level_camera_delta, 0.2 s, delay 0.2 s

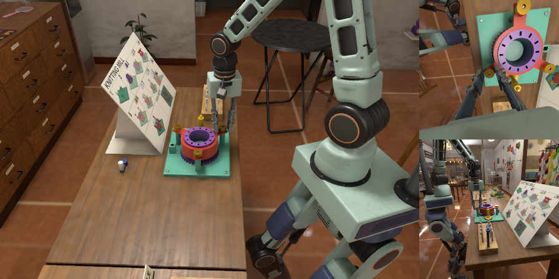R 46 615 834, 1 100 0, -99 0 -14, 32. Base. Camera 1573, 0 63 78, 100 0 0

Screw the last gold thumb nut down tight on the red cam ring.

R500500500499451500468
